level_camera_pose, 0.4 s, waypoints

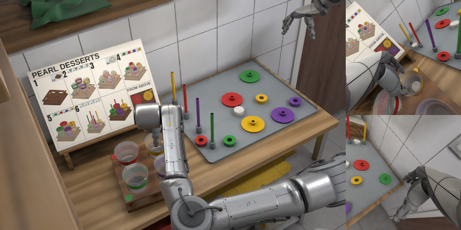R 455 865 1377, 0 100 0, -80 0 60, 104, tips 9 -10 133, 25 112 135, 6 113 135, -11 113 131. L -139 969 934, 0 100 0, 14 0 -99, 27, tips 13 -20 134, 17 -79 135, 7 -47 80, -11 -43 71. Base. Camera 1112, -5 68 73, 100 8 0
R614716594500600500420500560104t500500500i500500500m500500500r500500500 L465742484500600500514500401027t500500500i500500500m500500500r500500500 B500500500

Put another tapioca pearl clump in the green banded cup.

L465737484500600500514500401023t500498500i499501500m500501500r500500501
